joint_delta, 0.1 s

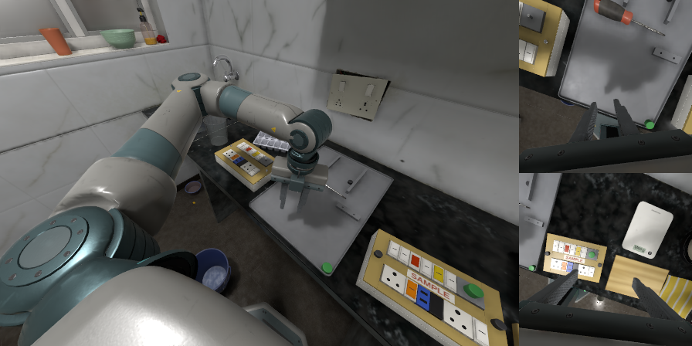R joints 108 69 -80 122 -69 109 -123, 440 -383 1090, 0 0 -100, 0 -100 0, 128. L joints 93 36 -89 134 -86 91 -66, 426 129 937, 0 1 -100, 28 -96 -1, 39. Torso joints 652. Base. Camera 123 44 1380, 59 39 -71, 55 -84 0

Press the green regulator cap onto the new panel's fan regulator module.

R498501499502499498500500 L497397504505500493607500 T502 B500500500
